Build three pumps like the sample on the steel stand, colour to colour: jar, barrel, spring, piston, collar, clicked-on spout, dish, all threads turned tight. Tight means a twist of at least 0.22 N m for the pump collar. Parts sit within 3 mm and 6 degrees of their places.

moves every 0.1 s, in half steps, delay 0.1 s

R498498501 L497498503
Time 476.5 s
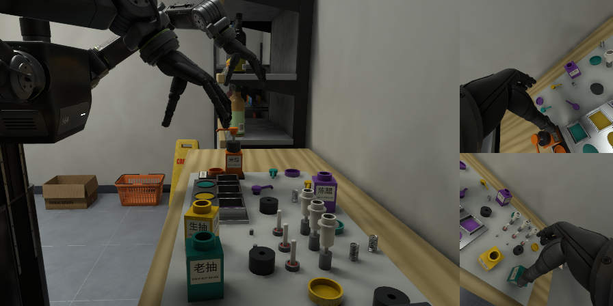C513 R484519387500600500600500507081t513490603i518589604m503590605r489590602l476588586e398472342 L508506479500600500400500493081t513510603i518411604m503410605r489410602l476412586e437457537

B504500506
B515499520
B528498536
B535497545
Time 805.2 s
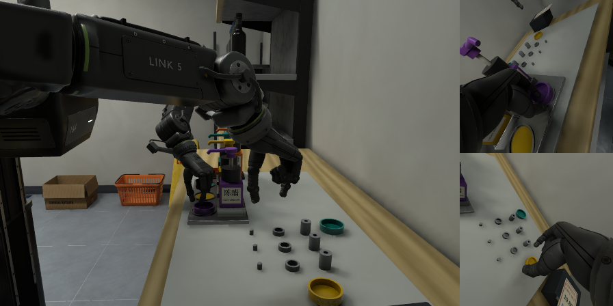C513 R517548372500600500588500548025t513511605i513560606m505537562r492533555l483532550e440493313 L478574442500599488419507558012t513478604i514445605m506464558r492465550l482466546e456504532

R543580454t500510500 L467400500m500500502r500502503l501501503e493426504
R547586448t501505499i501491498 L481382501502500501500r500501503
R544580452t500501500i500499500 L493368502m500500502
R538570456t500503499i500497499 L499364502504500501500m500500502l500500501
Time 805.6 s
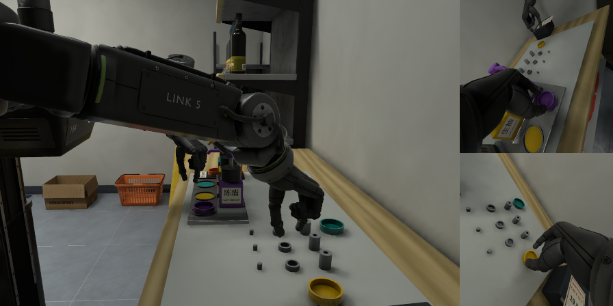C513 R525562364500600500588500548012t513521604i513554605m505537562r492533555l483532550e445496315 L474557441500599489419507558011t513478604i513444606m506464560r492467554l482467549e454490533

R529554468t501512497i501491497m500500498r500501498l500501499 L503364503r500499501e464394505
R520538478t500501500i499500500m501500500r500501500l500500501 L507364504504502501500m500499501
R511520489t499499501i499504501m500500501l500500501 L514364508
Rt499495502m500500501r500500501l500500501 L522366510502500501500r500500501
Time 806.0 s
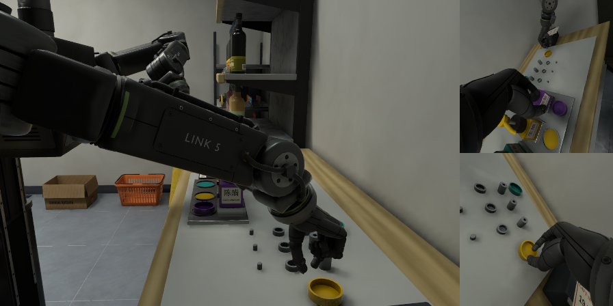C513 R530571359500600500588500548005t513526603i513550604m505537561r492534555l482533550e448499317 L475533442500600491419505558011t513478604i513444606m506464562r492466555l482467550e447473534

L535372517502500501500
L548382521
L572406532502500499500e487482501
L593438539504500499500e501496498
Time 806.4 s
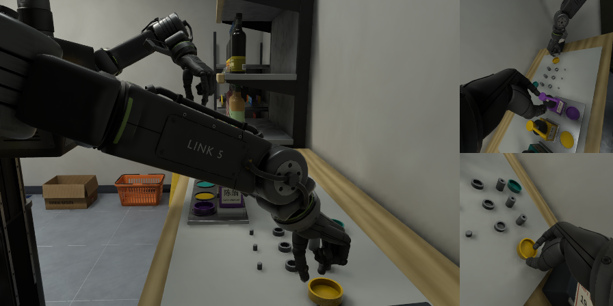C513 R531572358500600500588500548011t512522605i513555605m505537562r492534555l482533550e448499317 L482512444500600492419504558011t513478604i513444606m506464562r492466556l482467550e442467535

L608482545e516516496
L611520548e526534496
L610548554502500499500e530544498
L604562559504500499500
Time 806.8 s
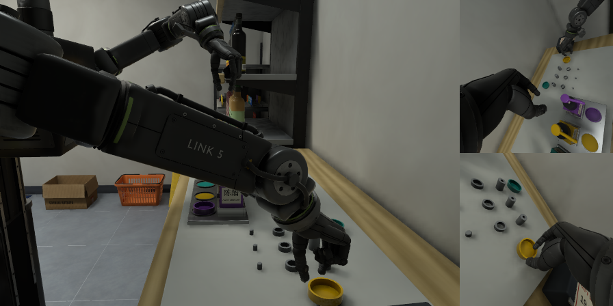C513 R531572358500600500588500548011t512522605i513555605m505537562r492534555l482533550e448499317 L500509452500600494419503559011t513478604i513444606m506464562r492466556l482467550e445471534

L595572564
L584578572504498499500
L568584580
L553588591505498497500
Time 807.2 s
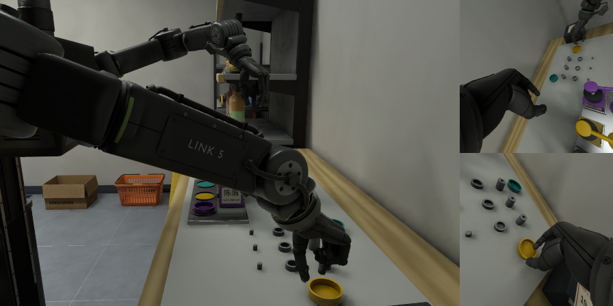C513 R531572358500600500588500548011t512522605i513555605m505537562r492534555l482533550e448499317 L517520463499600496419502559011t513478604i513444606m506464562r492466556l482467550e449480536

L532590597e485548533
L515588599504500499500
L503578592
L497568580504500499500
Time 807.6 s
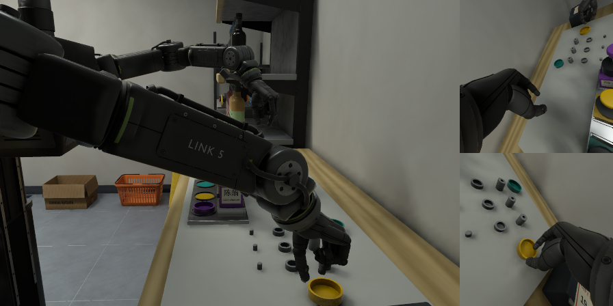C513 R531572358500600500588500548011t512522605i513555605m505537562r492534555l482533550e448499317 L523536479500600498419501559011t513478604i513444606m506464562r492466556l482467550e445488542

L498550562
L499536543
L498520524
hold
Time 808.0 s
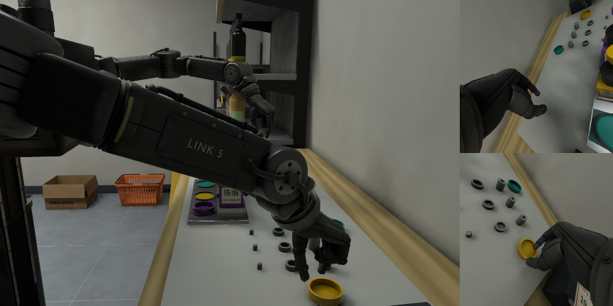C513 R531572358500600500588500548011t512522605i513555605m505537562r492534555l482533550e448499317 L523544490500600500419500559011t513478604i513444606m506464562r492466556l482467550e442492545

hold
hold
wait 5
R498512499
R498524499
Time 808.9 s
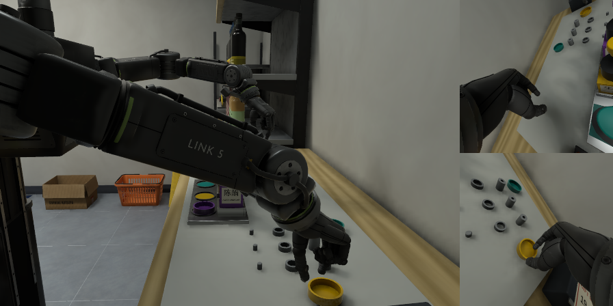C513 R531572358500600500588500548011t512522605i513555605m505537562r492534555l482533550e448499317 L522545490500600500419500558011t513478604i513444606m506464562r492466556l482467550e442493545

R498540499500498500500
R500544500
R500538500
R498524501
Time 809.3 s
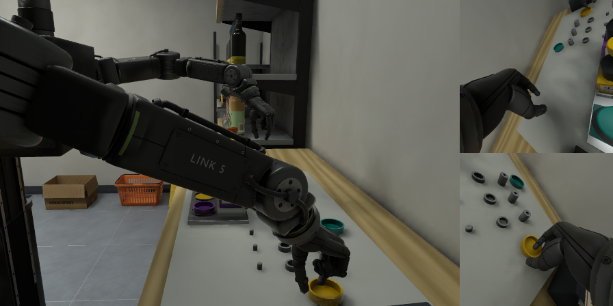C513 R531579358500600500587500549011t512522605i513556605m505537562r492534555l482533550e450502319 L523545490500600500419500558011t513478604i513444606m506464562r492466556l482467550e442493545

hold
hold
hold
hold
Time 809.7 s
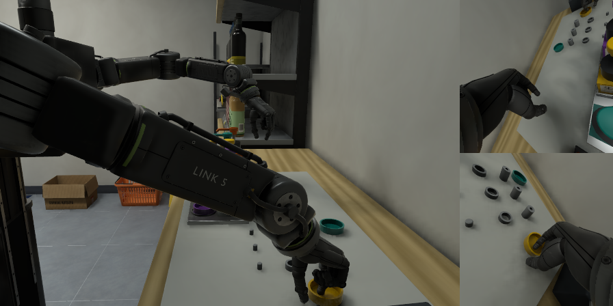C513 R531581358500600500587500549011t512522605i513556605m505537562r492534555l482533550e451502319 L523545490500600500419500558011t513478604i513444606m506464562r492466556l482467550e442493545

hold
R498498499
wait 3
Rt500505500i500497500
Rt500507500i500495500
Rt500507500
Rt500506500i501495500
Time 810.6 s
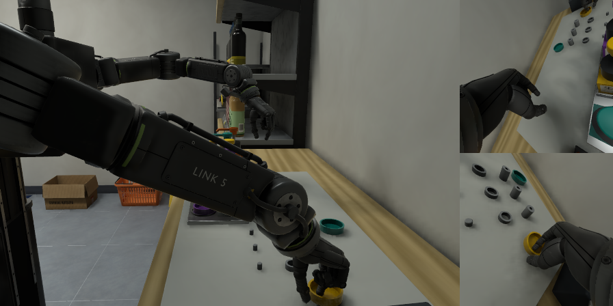C513 R531581358500600500587500549004t512528605i513552605m505537562r492534555l482533550e451502319 L523545490500600500419500558011t513478604i513444606m506464562r492466556l482467550e442493545

Rt500506500i501495500
Rt500506500i501495500
Rt500506500i500495500
Ri500495500
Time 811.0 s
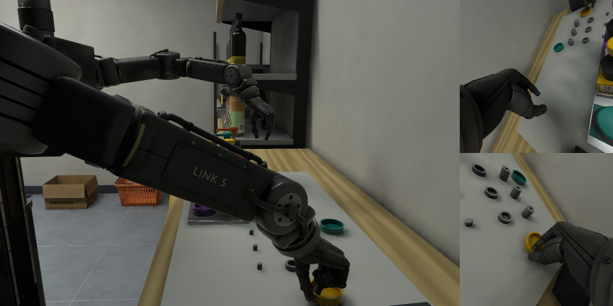C513 R531581358500600500587500549000t512534605i514547606m505537562r492534555l482533550e451502319 L523545490500600500419500558011t513478604i513444606m506464562r492466556l482467550e442493545

Rt500505499i500497499
Rt501509497i501492497m500500498r500500498l500500498
R498494499t501511496i502491496m500500497
R498488499t501510496r500500497l501500498
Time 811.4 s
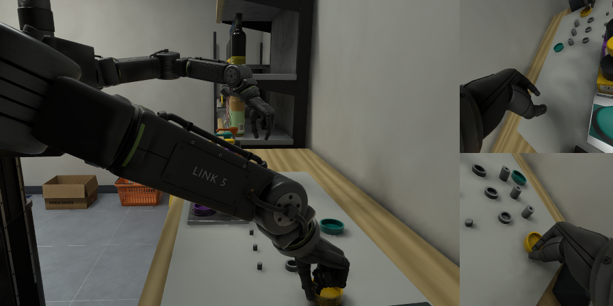C513 R531581358500600500587500549000t512535605i514546606m505537561r492534554l482533549e451502319 L523545490500600500419500558011t513478604i513444606m506464562r492466556l482467550e442493545

R498474501t501511496i502489496m500500497l501500498
R496458501r500500498
R498430501m500500497r500500498l500500498
R498404501
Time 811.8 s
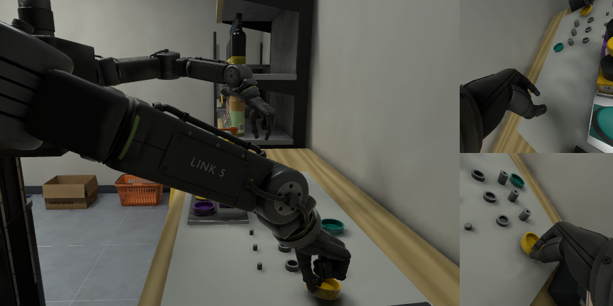C513 R531575358500600500587500549000t512536605i514546606m505537558r492534552l483533547e449500318 L523545490500600500419500558011t513478604i513444606m506464562r492466556l482467550e442493545

R498382501501500498500m500500497r500500498l500500498
R496372501502500499500
R496366501502500499500m500500498r500500498l500500498e478468490
R496364501502500499500e481468493
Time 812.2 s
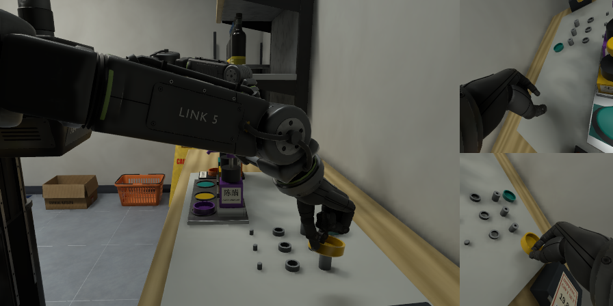C513 R531554358501600501587498548000t512536605i514546606m505537555r492534550l482533545e444496315 L522545490500600500419500558011t513478604i513444606m506464562r492466556l482467550e442493545

R495364505503500497500t502510497m500501498r499501498l500501499e486468496
R490366514e492468500
R478378536
R465396561502500499500
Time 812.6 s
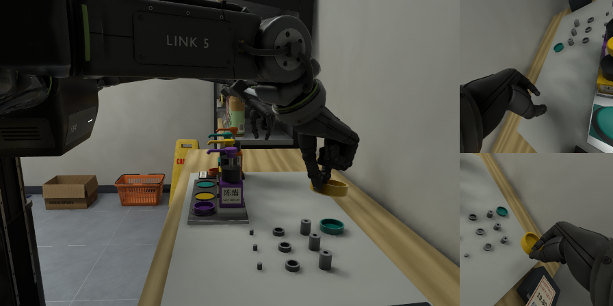C513 R530531360503600503587496548000t512536605i514546606m505538553r491535548l482534544e441491314 L523545490500600500419500558011t513478604i513444606m506464562r492466556l482467550e442492545

R450428588t503510496r500501499l500501499
R441458606503500497500
R436480616
R435492619503500497500e517476515
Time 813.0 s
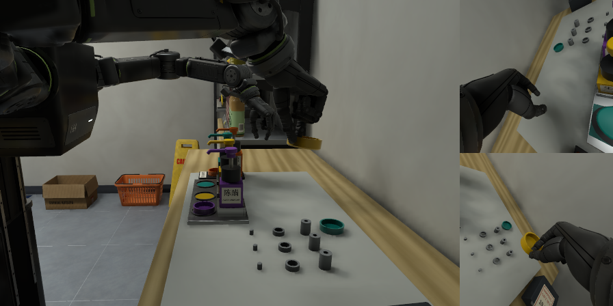C513 R520522376504600503588494548000t512536605i514546606m505538553r491535547l482535543e441487315 L522545490500600500419500558011t513478604i513444606m506464562r492466556l482467550e442492545

R435498619e525470521
R433500619502498499500e532468527
R433500619504498499500e540466536
R433500619e546462543
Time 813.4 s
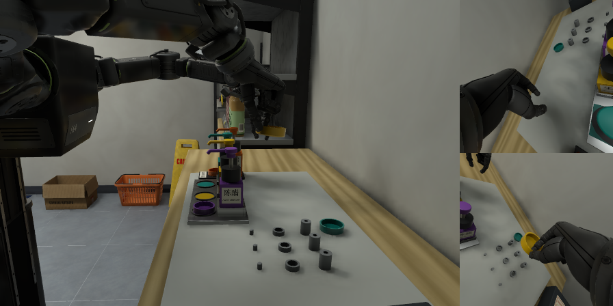C513 R509521397506600504587493548000t512536605i514546606m505538553r491536547l482535543e446482319 L523545490500600500419500558011t513478604i513444606m506464562r492466556l482467550e442493545

R433500619505500497500e552458553
R433500619
R433498619
R433498619502500499500
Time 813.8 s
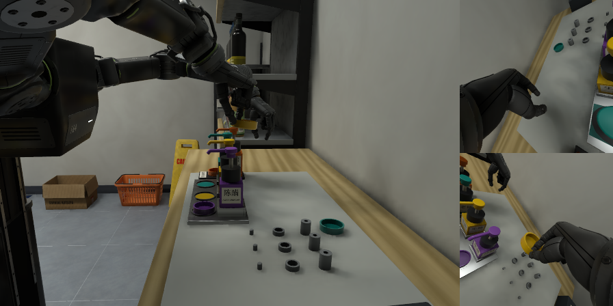C513 R499522414507600506587491548000t512536605i514546606m505538553r491536547l482535543e453476326 L523545490500600500419500558011t513478604i513444606m506464562r492466556l482467550e442493545

R433500619505500497500e559452596
R433500619e556452610
R433500619e551456621
R433500619502500499500e546462630 L496498499
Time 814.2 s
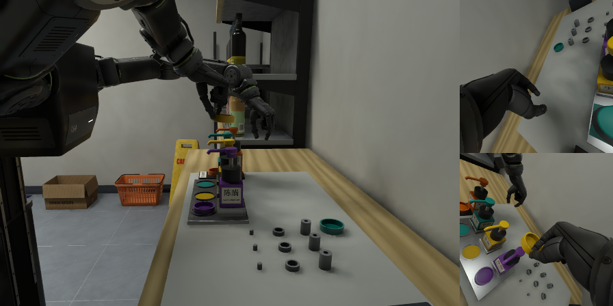C513 R487522438509599507587489548000t512536605i514546606m505538553r491536547l482535543e465466348 L523545491500600500419500558011t513478604i513444606m506464562r492466556l482467550e442493545

R434502617503500497500e537468634
R434510615505500497500e521462640
R441534606505500497500e510470641
R447560591e512492634
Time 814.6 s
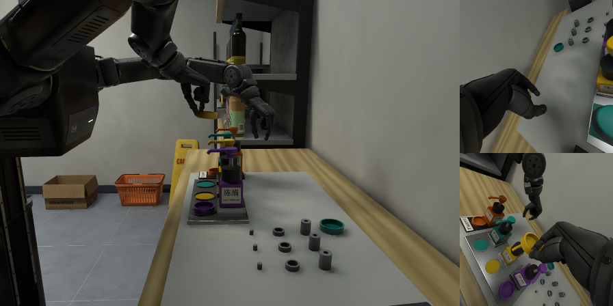C513 R476524458510599509587487547000t512536605i514546606m505538553r491536547l482535543e469459373 L522545491500600500419500558011t513478604i513444606m506464562r492466556l482467550e442492545

R462592564503498497500e522528611
R476614537e531558587
R491628512505500497500e537576564
R496624499e535582549
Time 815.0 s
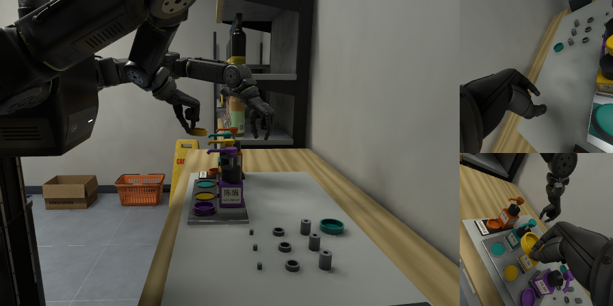C513 R471542467512599510587485547000t512536605i514546606m505538553r491536547l482535543e473466390 L522545491500600500419500558011t513478604i513444606m506464562r492466556l482467550e442493545

R495588495e526560528
hold
hold
hold
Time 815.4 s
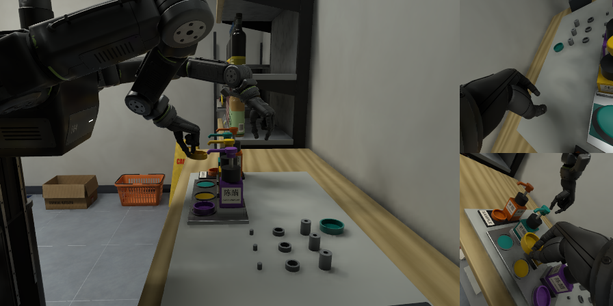C513 R471553467512599511587484547000t512536605i514546606m505538553r491536547l482535543e476474394 L522545491500600500419500558011t513478604i513444606m506464562r492466556l482467550e442492546

hold
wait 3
R499500496
hold
hold
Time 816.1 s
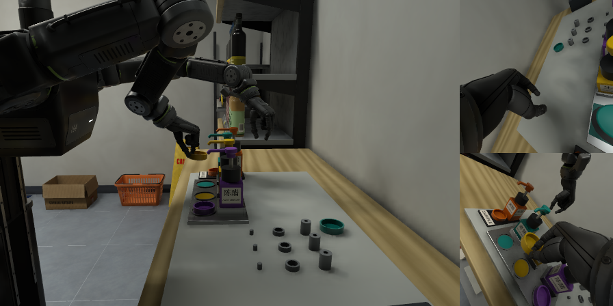C513 R471553466512599511587484547000t512536605i514546606m505538553r491536547l482535543e476474394 L522545491500600500419500558011t513478604i513444606m506464562r492466556l482467550e442492545

R499498496
Rt503509497r500501500
R499498498
hold
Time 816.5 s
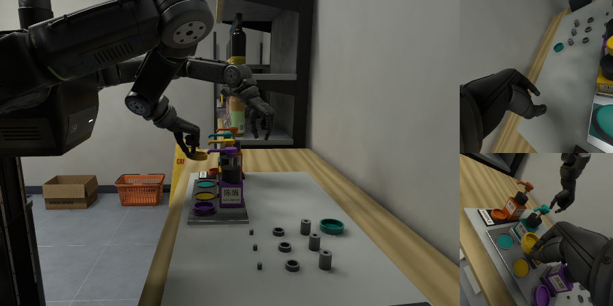C513 R471553466512599511587484547000t513536605i514546606m505538553r492536547l482535543e477474394 L522545491500600500419500558011t513478604i513444606m506464562r492466556l482467550e442492545

R498522493501500498500
R499564481
R499594471503500497500e521568508
R500598463e521572499
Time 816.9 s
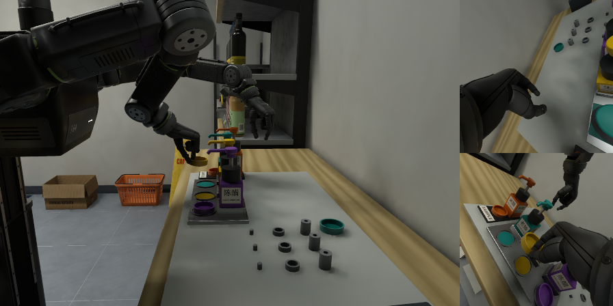C513 R471562464513599511587483547000t513536605i514546606m505538553r492536547l482535543e479480395 L522545491500600500419500558011t513478604i513444606m506464562r492466556l482467550e442492545

R498580462503500497500e516560496
R497558464e511546490
R496536474e506528491
Re504512493
